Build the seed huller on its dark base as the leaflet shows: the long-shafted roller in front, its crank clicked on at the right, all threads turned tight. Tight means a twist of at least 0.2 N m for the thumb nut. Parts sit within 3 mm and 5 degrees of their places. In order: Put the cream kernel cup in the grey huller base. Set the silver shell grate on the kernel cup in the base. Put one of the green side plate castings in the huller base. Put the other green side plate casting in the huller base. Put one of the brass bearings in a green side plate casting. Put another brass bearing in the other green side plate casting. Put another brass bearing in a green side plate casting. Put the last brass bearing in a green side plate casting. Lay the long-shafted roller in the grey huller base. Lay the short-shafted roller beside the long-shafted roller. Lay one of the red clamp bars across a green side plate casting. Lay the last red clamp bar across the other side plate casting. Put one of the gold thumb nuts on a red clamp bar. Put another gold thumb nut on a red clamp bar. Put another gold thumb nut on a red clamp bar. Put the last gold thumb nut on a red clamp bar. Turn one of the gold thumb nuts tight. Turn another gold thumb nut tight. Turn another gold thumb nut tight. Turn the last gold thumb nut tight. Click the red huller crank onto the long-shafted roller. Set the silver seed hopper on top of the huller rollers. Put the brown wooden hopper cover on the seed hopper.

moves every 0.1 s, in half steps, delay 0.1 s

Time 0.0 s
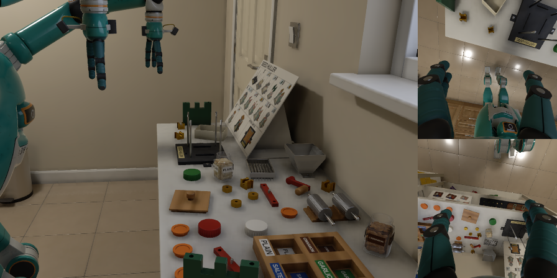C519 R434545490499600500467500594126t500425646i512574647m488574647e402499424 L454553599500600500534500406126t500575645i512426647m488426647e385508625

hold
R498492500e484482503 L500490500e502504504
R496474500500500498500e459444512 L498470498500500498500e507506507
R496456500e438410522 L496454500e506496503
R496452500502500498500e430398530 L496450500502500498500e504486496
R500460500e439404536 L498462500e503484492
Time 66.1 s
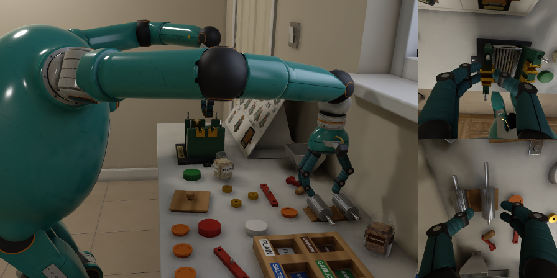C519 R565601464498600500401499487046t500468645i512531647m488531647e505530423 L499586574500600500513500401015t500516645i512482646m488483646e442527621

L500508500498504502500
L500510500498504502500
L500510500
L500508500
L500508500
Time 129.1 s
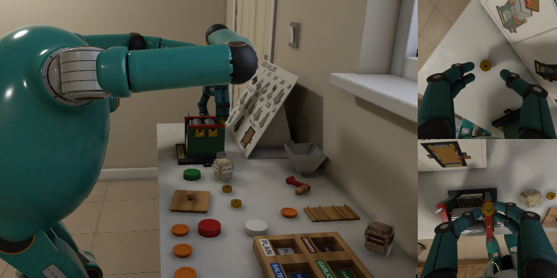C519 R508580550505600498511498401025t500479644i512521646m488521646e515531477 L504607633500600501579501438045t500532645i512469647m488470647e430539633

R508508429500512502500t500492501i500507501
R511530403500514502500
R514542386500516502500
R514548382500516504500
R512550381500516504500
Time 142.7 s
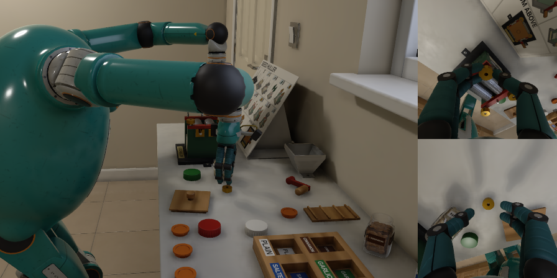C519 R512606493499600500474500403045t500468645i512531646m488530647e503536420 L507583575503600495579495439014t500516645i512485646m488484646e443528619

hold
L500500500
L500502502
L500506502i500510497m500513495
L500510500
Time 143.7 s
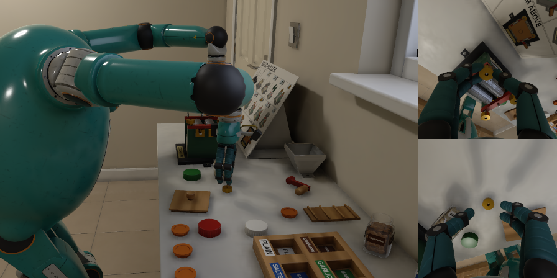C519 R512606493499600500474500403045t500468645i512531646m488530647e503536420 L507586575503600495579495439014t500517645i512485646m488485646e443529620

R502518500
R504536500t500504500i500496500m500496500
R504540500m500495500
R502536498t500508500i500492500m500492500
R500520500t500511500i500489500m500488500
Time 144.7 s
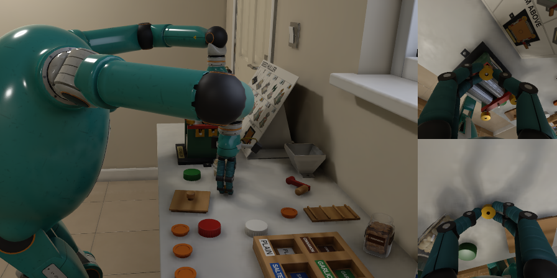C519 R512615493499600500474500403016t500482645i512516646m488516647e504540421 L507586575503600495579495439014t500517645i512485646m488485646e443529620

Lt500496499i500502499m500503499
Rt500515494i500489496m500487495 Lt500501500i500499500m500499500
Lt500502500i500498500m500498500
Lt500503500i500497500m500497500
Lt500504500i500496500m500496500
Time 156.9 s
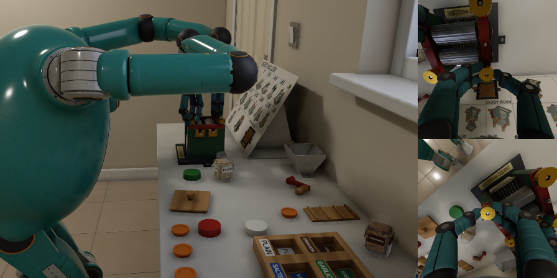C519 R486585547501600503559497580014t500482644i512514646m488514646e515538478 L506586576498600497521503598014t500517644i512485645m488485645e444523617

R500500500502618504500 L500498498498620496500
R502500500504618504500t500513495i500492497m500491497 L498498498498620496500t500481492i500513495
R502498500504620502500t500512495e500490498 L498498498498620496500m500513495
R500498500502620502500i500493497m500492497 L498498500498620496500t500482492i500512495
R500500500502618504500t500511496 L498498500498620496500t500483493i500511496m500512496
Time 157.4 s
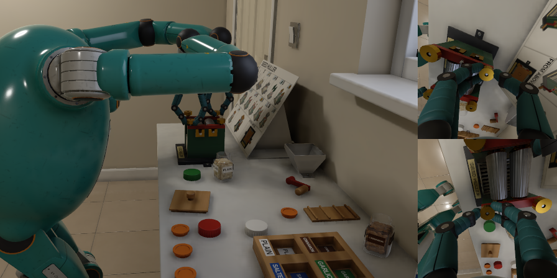C519 R485585547502600503596499471015t500482645i512514646m488514646e515537478 L507586575498600497599503512015t500517645i512485645m488485646e445527617

R502500500502618504500 L498498500498620496500i500510496m500511496
R502498500502620504500 L498498502498620496500t500484493
R500498500502620502500i500494498m500493498 L498498502498618498500i500509497e500502500
R500500500502620502500 L500498502498618498500t500485494m500510496
R500500500502620502500 L500498502498620496500
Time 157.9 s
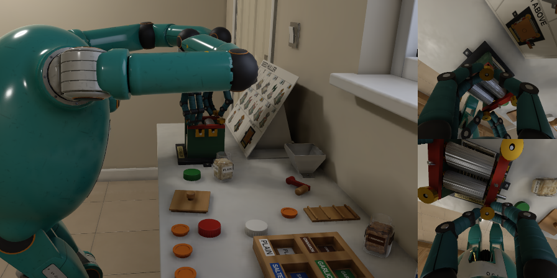C519 R486585547502600503528502404015t500481645i512514646m488514646e515536478 L506586575497600497564500423015t500518645i512485645m488485646e445528617

R500498500502620504500e500490498 L500498504496620496500i500508497
R500498500504620504500t500511496 L500498504496620496500
R502500500504618504500i500495498 L500498502498618496500t500485494m500509496
R502500500502620504500t500510496 L500498502498620496500i500507498m500509497
R500498500502620504500m500494497 L500498502496620496500m500508497
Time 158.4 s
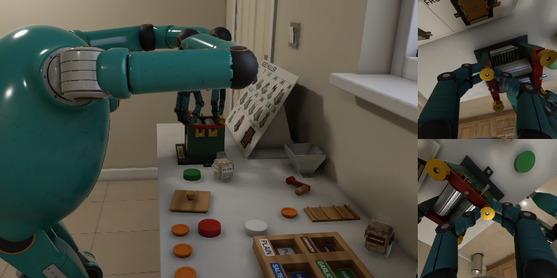C519 R486585547501600503426503433015t500482645i512514646m488514646e515535478 L506586575497600498458497409015t500518645i512486645m488485646e445531617

R500498500502618502500t500509497m500494498 L502498502496618496500
R500500500502618502500 L502498502498618496500
R500498500502620504500t500510496m500493498e500488500 L502498502498620496500
R500498500502618504500 L502498502496618496500
R500498500502612504500t500507497i500496498m500495498 L502498502496610496500t500489496i500505498m500506498
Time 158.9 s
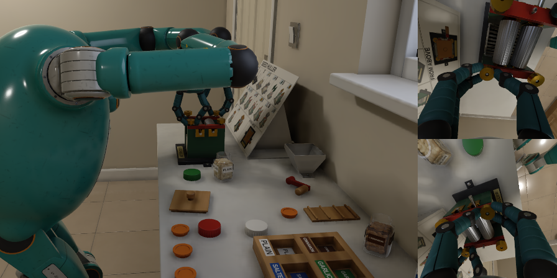C519 R486585547502600503407500537015t500482645i512514646m488514646e515533478 L506586575497600497400497497015t500518645i512485645m488485646e445533618

R500498500502570502500t500502499i500498499m500498499 L502498500498570498500t500496499i500502500m500502500
R500498500500516500500t500499500i500501500m500501500 L502498500500516498500t500501500i500499500m500499500e500492498
R500498500498454498500t500498500i500502500m500502500 L502498500502454500500t500502500i500498500m500498500
R500500500498406498500t500497500i500503500m500503500 L500500500502406504500t500503500i500497500m500497500
R500502500498384498500t500497500i500503500m500503500 L500502500503384506500i500497500m500497500
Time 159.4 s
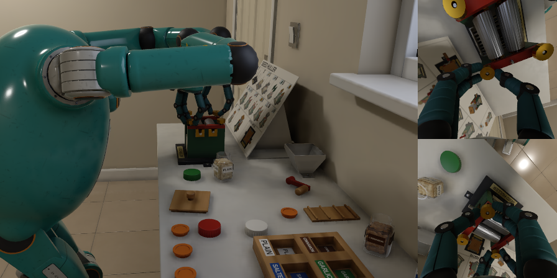C519 R486585547502600503415500552020t500479645i512517646m488516646e515533478 L506586576498600497401498514020t500521646i512483646m488484646e445532617

R500500500498382496500i500502500 L500500500502382504500
R500500500498380496500t500500499 L500498500504382504500
R500500500498382496500t500501500i500502500m500503500 L498500500504382504500m500499500
R500500500498380496500t500500501i500503500 L500500498502380504500i500498500m500498500
R500500500498382496500t500499501 L500500500502382504500
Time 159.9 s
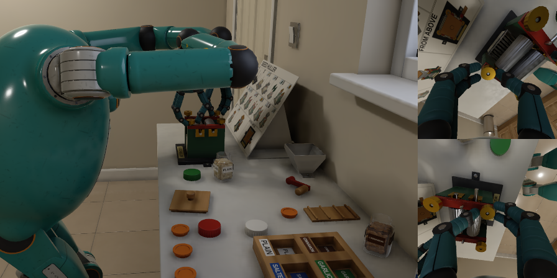C519 R486585547502600503415503447024t500478645i512520646m488520646e515535478 L506586575497600497444496417024t500522646i512481646m488481646e445531617

R500500500498382496500 L500500502502382504500i500498501m500498501
R500500500498382496500m500501500 L500500500502382504500e498486500
R500500500498382496500 L500500498504380504500t500501500
R500498500498380496500 L500498500504380504500i500499500
R500500500496380496500 L500500500502382504500
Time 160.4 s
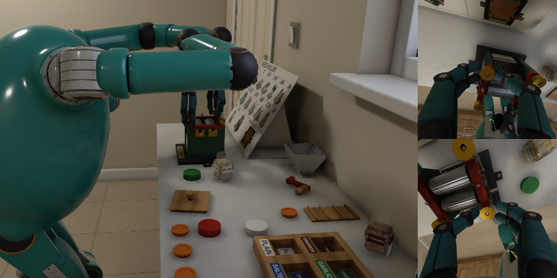C519 R486585547502600503510503401027t500477646i512522646m488522647e515536478 L506586575497600497550499413027t500523646i512479647m488478647e445528617

R500500500496380496500 L500500500502380504500
R500500500498380498500 L500500500504380504500
R500500500498382498500 L500498500504382504500
R500500500498382496500 L500498500502382504500
R500500500498382496500 L500500500502382504500
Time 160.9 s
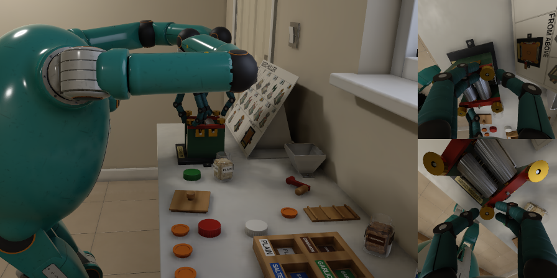C519 R486585547502600503597499477027t500477646i512522646m488522647e515537478 L506586575497600497598503517028t500523646i512478647m488478647e445526617

R500500500498382496500 L500500500502382504500
R500500500498382496500e500496500 L500500500502380504500
R500500500498380496500 L500500500504380504500e498482498
R500500500498382498500 L500500500504382504500
R500500500496380498500 L500500500502380504500
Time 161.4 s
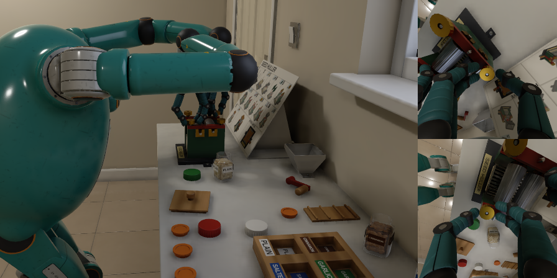C519 R486585547502600503572497569027t500477646i512522646m488522647e515538478 L506586576498600497538503592028t500523646i512478647m488478647e445523616

R500498500498382496500 L500498500502382504500
R498500500498382496500 L500500500502382504500
R500500500498390496500 L500500498502390504500
R500500500498430498500 L500500500502432502500
L500500500500476500500
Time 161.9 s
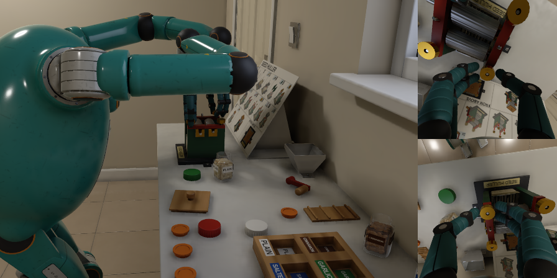C519 R486585547502600503477498597027t500477646i512522646m488522647e515538478 L506586576497600497440501580028t500523646i512478647m488478647e444520616

R500500500500496500500 L500500500500496500500
L500500500
hold
Rt500505500i500497501m500496500 Lt500495500i500504500m500505500
Ri500496501m500495500 Lt500494500i500505500m500506500
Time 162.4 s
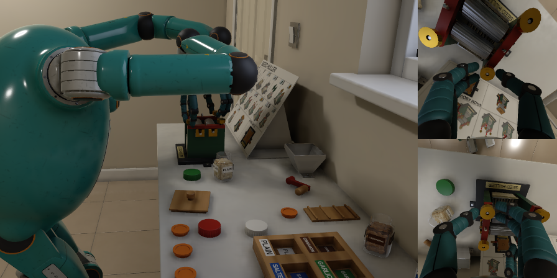C519 R486585547502600503472498596026t500478646i512521646m488521647e515538478 L506586576498600497436500577026t500522646i512478647m488479647e444520616

Rt500505500i500496500 Li500505500
Rt500503499i500498499m500499500 Lt500497499i500502499m500502499
Rt500510496i500494498m500495498 Lt500492496i500505498m500505497
Rt500515493i500491496m500491496 Lt500497499i500501500m500501500
R500500502500508500500t500516493i500490496m500490496 L500500500500508500500
R500500502502550502500t500517493i500490496m500490496 L502500500498550498500t500493498i500504499m500504499
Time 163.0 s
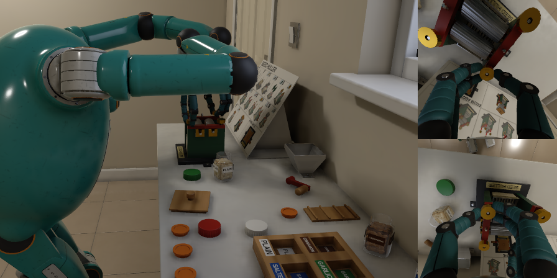C519 R486585547502600503473498596016t500482645i512516645m488516646e515538478 L506586576497600497437500577018t500519645i512483646m488484646e444520616

R500498502502594502500t500519491i500488495m500488495 L502500500498594496500t500486495i500509497m500509497
R500498502502616502500t500520491m500487495 L500500500498614496500t500485494i500509496m500510496
R500498504502620504500t500520491i500487495m500486495e500490500 L500500500498618496500t500487495i500507497m500509497
R500498504504620504500 L500500498498618496500t500490496i500506498m500507497
R502498502504620502500t500521491m500486495 L500498498498620496500t500491497i500505499m500506498
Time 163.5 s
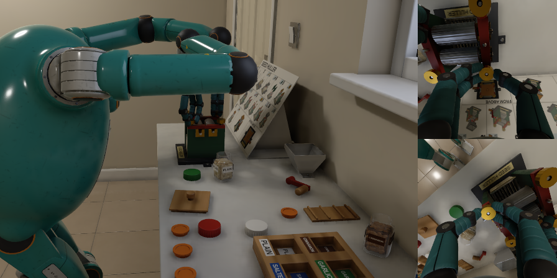C519 R485586547501600502559498581015t500483645i512515645m488515645e515537478 L506586576498600497522503598015t500517645i512485646m488485646e444524617

R502498502504620502500 L500498498498620498500t500492497i500504499
R502498502502620502500 L500500500498620498500
R502498502502622504500t500519492i500489496m500488496 L498500500496620496500t500492497m500505498
R504498502504622504500 L498500500496620496500t500493498i500503499e498502502
R504498500504622502500t500518492i500489496m500488496 L498500500498618496500t500493498m500504499
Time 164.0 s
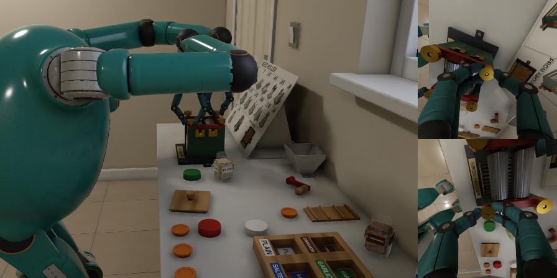C519 R485586547501600503598499483015t500483645i512515645m488516645e515537478 L506586575498600497597503522016t500518645i512485646m488485646e445526617

R504498500502620502500t500517492i500490496m500489496 L498500500498618496500
R504498500502622504500t500517493i500491497 L500500502498620496500t500493498i500502500
R502498500502620504500t500516494m500490497e502490498 L500500502498618496500t500494498m500503499
R502498498502622502500i500492497m500491497 L500500502498620496500t500495498i500501500
R502498498502622502500t500515494 L500500502498620496500t500496499m500502499
